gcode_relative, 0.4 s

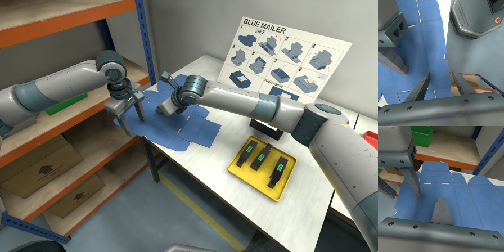R 646 216 19, 34 61 -72, 88 -48 1, 0. L 552 283 15, 6 -2 -100, -95 32 -6, 70. Base. Head 9 48. Camera 129 11 528, 66 10 -75, 15 -99 0

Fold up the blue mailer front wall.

T1 G91 G1 X0.0 Y0.0 Z0.0 A0.0 B0.0 C0.0 S0.3
T2 G91 G1 X14.8 Y-4.1 Z0.4
M100 (base) -0.1 0.1 0.0
